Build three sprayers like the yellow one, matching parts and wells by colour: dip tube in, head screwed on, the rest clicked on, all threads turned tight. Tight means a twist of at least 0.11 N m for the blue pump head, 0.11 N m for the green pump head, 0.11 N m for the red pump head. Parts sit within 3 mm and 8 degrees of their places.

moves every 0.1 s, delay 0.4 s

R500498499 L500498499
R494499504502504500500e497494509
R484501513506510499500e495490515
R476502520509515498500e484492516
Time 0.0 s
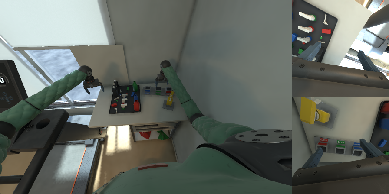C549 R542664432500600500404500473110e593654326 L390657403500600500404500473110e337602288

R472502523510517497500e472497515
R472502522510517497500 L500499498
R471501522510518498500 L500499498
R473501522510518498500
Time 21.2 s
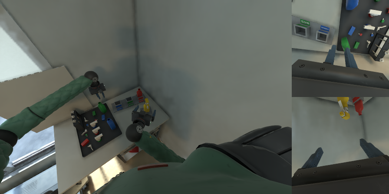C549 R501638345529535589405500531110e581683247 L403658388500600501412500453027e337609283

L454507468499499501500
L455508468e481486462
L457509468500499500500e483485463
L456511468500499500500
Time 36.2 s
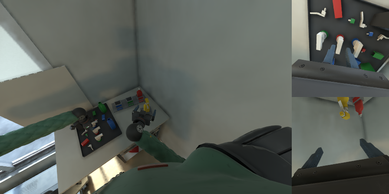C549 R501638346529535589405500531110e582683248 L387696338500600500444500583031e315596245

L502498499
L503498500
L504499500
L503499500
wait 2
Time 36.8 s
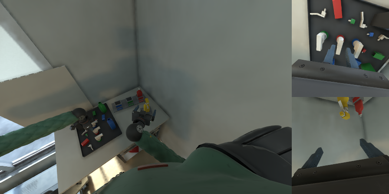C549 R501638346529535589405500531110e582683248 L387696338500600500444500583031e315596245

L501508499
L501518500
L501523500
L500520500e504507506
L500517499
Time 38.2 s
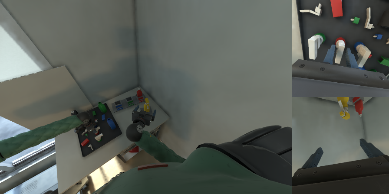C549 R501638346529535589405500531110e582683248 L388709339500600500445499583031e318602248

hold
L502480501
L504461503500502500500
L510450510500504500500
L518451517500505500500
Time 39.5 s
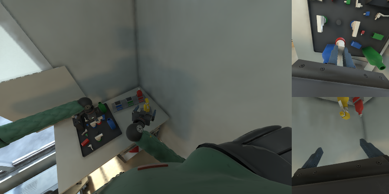C549 R501638346529535589405500531110e582683248 L400681352500600500454500589015e319596261

L538481539501505500500
L538482541501506500500e532499548
L539484541500506500500e534497548
L538484541500506500500
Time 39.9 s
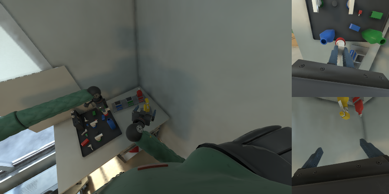C549 R501638346529535589405500531110e581683248 L414671367500600500462500592015e328596278

L539486540500506500500
L538487540501505501500
L538489540501505501500
L538490540501506500500
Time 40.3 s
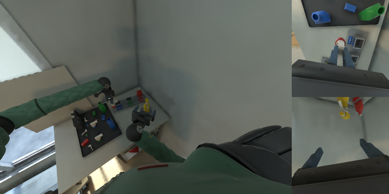C549 R501638345529535589405500531110e581683247 L429665384500600500469500595015e340596296

L539490541501506500500e545495538
L539492540501506500500e547494537
L540494541501506500500e551495536
L539495542500506500500e553496533
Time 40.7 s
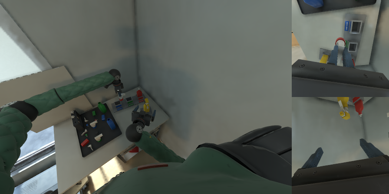C549 R501638345529535589405500531110e581683247 L445660400500600500477500597015e355595312

L538497542501506500500e556496532
L537500540501505500500e557496529
L533504535501505500500
L530507532501505500500
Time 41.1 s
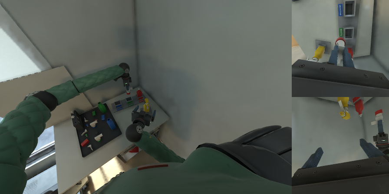C549 R501638345529536589405500531110e581683247 L460658417500600500486500599015e373593326

L522513524501504500500
L514515515501503500500
L505511506
L500503501
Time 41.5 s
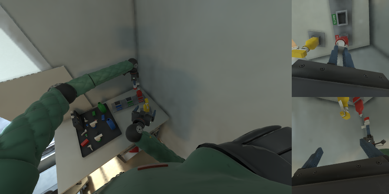C549 R501638345529536589405500531110e580683246 L475658433500600500493500600015e393591337

hold
L499498498
hold
hold
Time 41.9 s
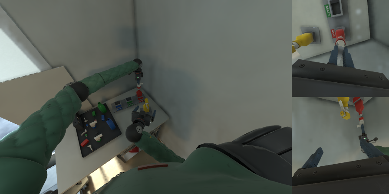C549 R500638345529536589405500531110e580683246 L482663440500600500498500600015e406592340

hold
L498498498
hold
hold
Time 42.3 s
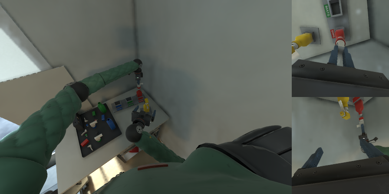C549 R501638345529536589405500531110e580683246 L483664441500600500498500600015e406592340

hold
hold
L500504498
L500509498
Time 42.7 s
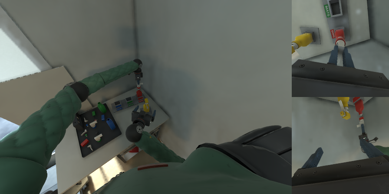C549 R501638345529536589405500531110e580683246 L482664440500600500498500600015e405592340

L499512498
L499510499
L499510498
L500509498500504500500
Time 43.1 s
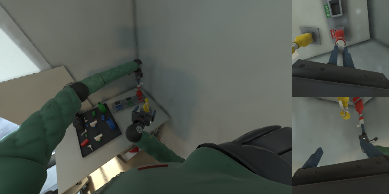C549 R501638345529536589405500531110e580683246 L482664440500600500498500600015e406593340

L500505498500522500500e510499503
L500503499500543500500e508495503
L499502499500554500500
L499498499500553500500
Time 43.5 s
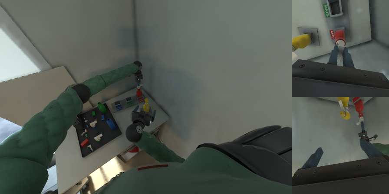C549 R501638345529536589405500531110e580683246 L482669440500600500498500600015e407595339

L500497498500535500500
hold
hold
hold
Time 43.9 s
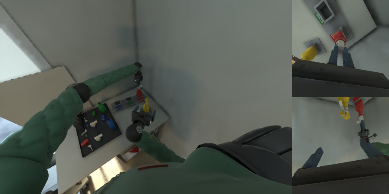C549 R501638345529536589405500531110e580683247 L482672441500600500545500589015e408594340

L499498499500500500500
hold
L499500499
L499502498
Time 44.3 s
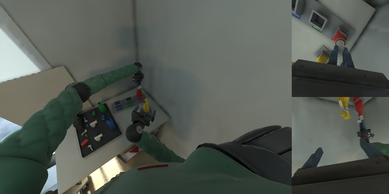C549 R501638345529536589405500531110e580683246 L482671440500600500570500571015e407593340

L499503498
hold
L500499498500510500500e507497502
L500499498500526500500
